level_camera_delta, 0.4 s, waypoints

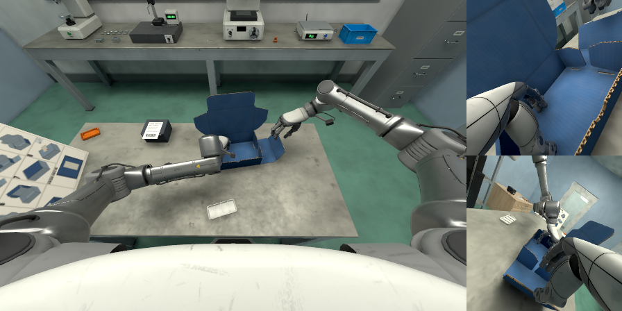R 225 560 487, -22 97 -3, -96 -22 -17, 40, tips 14 23 134, 25 79 135, 7 79 135, -11 44 71. L -46 659 453, 0 100 0, -22 1 -98, 66, tips 12 -9 133, 26 -93 135, 7 -91 134, -11 -44 70. Base. Head 0 56. Camera 676, 0 83 56, 100 0 0

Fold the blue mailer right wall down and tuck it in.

R517533505495500523499t500500500r500500500 L498518498500499500502t500501501i500500500m500497501r500500500 B500500500
